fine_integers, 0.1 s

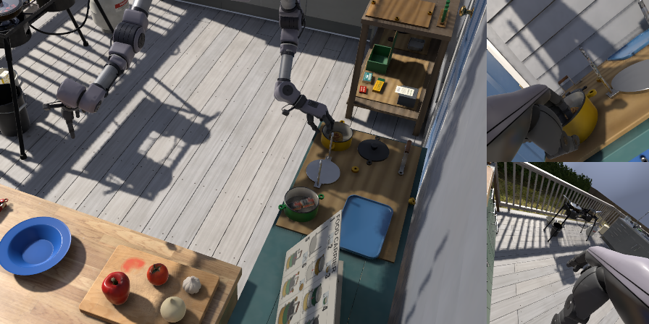R 576 -420 260, 13 -3 -99, -84 -53 -9, 96, tips 15 -12 123, 26 105 124, 5 106 125, -16 106 122, -40 102 103. L 174 450 51, 7 40 -91, -16 -90 -40, 29, tips 15 -25 124, 22 -69 125, 5 -69 125, -11 -40 66, -27 -37 59. Base. Camera 1830 454 1500, -69 -14 -71, -20 98 1
57641,-41958,26032,-27111,15071,-1967,9600,1501,-1204,12307,2592,10542,12444,500,10633,12532,-1610,10618,12174,-3972,10202,10319,17350,45008,5070,-27154,2420,-518,2874,1506,-2487,12402,2242,-6862,12506,500,-6860,12499,-1130,-4004,6598,-2701,-3745,5946,0,0,0

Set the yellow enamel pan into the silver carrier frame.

57642,-41953,26040,-27113,15068,-1960,9600,1499,-1201,12307,2592,10539,12445,500,10631,12533,-1610,10615,12175,-3972,10200,10320,17331,45001,4644,-27170,2432,-518,2870,1513,-2467,12389,2262,-6926,12509,500,-6811,12501,-1132,-4004,6614,-2714,-3703,5925,1,5,0
